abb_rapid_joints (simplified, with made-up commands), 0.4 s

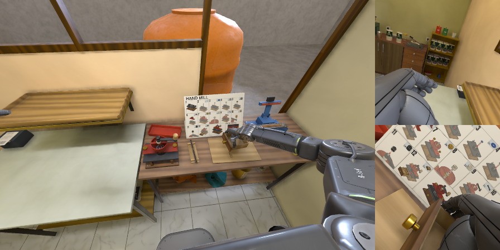R joints 60 57 -91 80 50 -29 43, 571 -350 107, 0 0 -100, 100 7 0, 81, tips 13 -20 99, 17 96 101, 4 94 104, -10 94 99, -24 87 86. L joints 13 142 -4 142 -111 78 6, 399 419 551, 79 25 -56, 30 -95 0, 81, tips 13 10 103, 18 -89 104, 3 -89 105, -11 -90 102, -24 -88 86. Torso joints 846. Base. Head -9 46. Camera 133 -13 738, 69 -10 -72, -15 -99 0
T_ROB_R: MoveAbsJ [59.8,57.5,-91.2,80.1,49.5,-29.0,42.7], v10, fine, tool0;
T_ROB_R: g_MoveTo 80.6;
T_ROB_R: Set_thumb [12.6,-19.6,98.9];
T_ROB_R: Set_index [17.5,95.7,100.8];
T_ROB_R: Set_middle [3.8,94.3,103.5];
T_ROB_R: Set_ring [-10.5,94.5,99.3];
T_ROB_R: Set_little [-23.6,87.0,86.3];
T_ROB_L: MoveAbsJ [13.1,142.3,-4.4,142.3,-111.2,77.8,5.7], v10, fine, tool0;
T_ROB_L: g_MoveTo 80.6;
T_ROB_L: Set_thumb [12.6,10.3,103.3];
T_ROB_L: Set_index [17.8,-89.0,104.3];
T_ROB_L: Set_middle [3.3,-89.5,105.3];
T_ROB_L: Set_ring [-10.6,-90.1,102.1];
T_ROB_L: Set_little [-23.6,-87.9,85.7];
Set_torso [846.4];
Set_base [0.0,0.0,0.0];
Set_head [-8.6,45.8];

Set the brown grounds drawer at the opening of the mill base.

T_ROB_R: MoveAbsJ [56.6,60.0,-92.3,96.3,41.8,-29.1,40.3], v200, fine, tool0;
T_ROB_R: Set_thumb [9.5,-6.1,103.1];
T_ROB_R: Set_index [16.8,83.9,105.0];
T_ROB_R: Set_middle [3.6,84.4,105.3];
T_ROB_R: Set_ring [-9.8,91.6,100.4];
T_ROB_R: Set_little [-23.7,86.7,86.8];
